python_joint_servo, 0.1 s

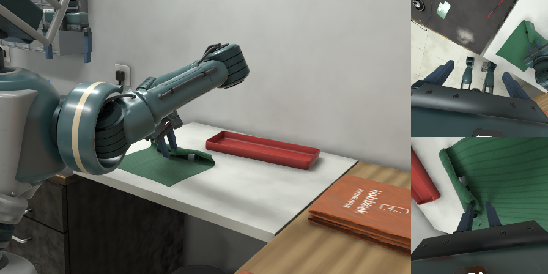R joints 117 38 -125 111 -102 67 2, 506 -197 37, 40 -14 -90, -86 28 -43, 28. L joints 139 20 -110 81 -45 98 -124, 429 83 297, 0 0 -100, 0 -100 0, 110. Torso joints 254. Base. Camera -761 -656 509, 92 25 -30, 28 -96 5
right.servo_j([2.050, 0.667, -2.178, 1.941, -1.788, 1.163, 0.040])
right.gripper.move(0.028)
left.servo_j([2.427, 0.353, -1.915, 1.409, -0.792, 1.709, -2.173])
left.gripper.move(0.110)
torso.move(0.254)
base.move(0.000, 0.000, 0.000)

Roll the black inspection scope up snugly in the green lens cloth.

right.servo_j([2.063, 0.679, -2.143, 1.884, -1.642, 1.184, -0.221])
left.servo_j([2.426, 0.352, -1.916, 1.408, -0.792, 1.709, -2.173])
